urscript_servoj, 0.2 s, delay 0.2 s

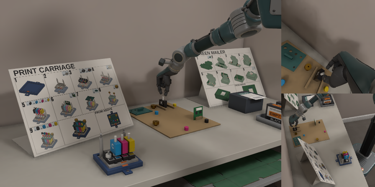R joints 37 58 -56 47 64 -27 23, 552 -591 79, 0 0 -100, 88 -48 0, 9, tips 15 30 124, 15 64 125, 6 44 74, -10 40 66, -21 39 60. Torso joints 912. Base. Camera 53 692 445, 42 -87 -26, -90 -44 1
servoj([0.6485, 1.0182, -0.9815, 0.8177, 1.1233, -0.4748, 0.4057])
rq_move(231)
set_thumb([0.015, 0.030, 0.124])
set_index([0.015, 0.064, 0.125])
set_middle([0.006, 0.044, 0.074])
set_ring([-0.010, 0.040, 0.066])
set_little([-0.021, 0.039, 0.060])
set_torso([0.912])
set_base([0.000, 0.000, 0.0000])

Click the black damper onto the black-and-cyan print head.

servoj([0.6481, 1.0015, -0.9807, 0.7902, 1.1273, -0.4608, 0.3902])
rq_move(230)
set_thumb([0.015, 0.029, 0.124])
set_middle([0.006, 0.043, 0.074])
set_ring([-0.010, 0.040, 0.065])
set_little([-0.022, 0.039, 0.059])
set_base([0.000, 0.000, 0.0001])
